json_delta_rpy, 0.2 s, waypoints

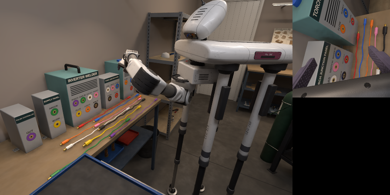R 527 -325 281, 7 -76 -64, -87 27 -42, 110. Base. Camera 613 780 558, -19 -90 -39, -98 19 3

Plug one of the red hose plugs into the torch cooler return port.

{"arm": {"position": {"x": 11.1, "y": -0.3, "z": -10.2}, "rotation": {"roll": -0.2, "pitch": -0.6, "yaw": 1.1}}, "base": {"forward": -0.1, "left": 0.0, "turn_left": 0.0}}
